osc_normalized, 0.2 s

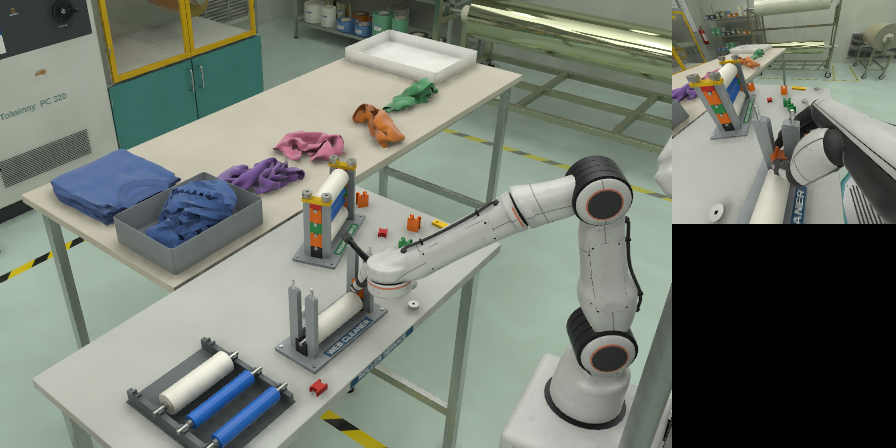R 594 53 84, 61 -11 -79, -16 -99 1, 18, tips 21 48 176, 34 86 177, 9 87 177, -14 61 79, -31 59 72. Base. Camera -46 1205 1103, 44 -71 -54, -85 -53 0

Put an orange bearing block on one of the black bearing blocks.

[0.000, 0.000, 0.000, 0.000, 0.000, 0.000, 0.96, 0.000, 0.000, 0.000, 0.000, 0.000, 0.000, 0.000, 0.000, 0.000, 0.000, 0.000, 0.000, 0.000, 0.000, 0.000, 0.000, 0.000, 0.000]
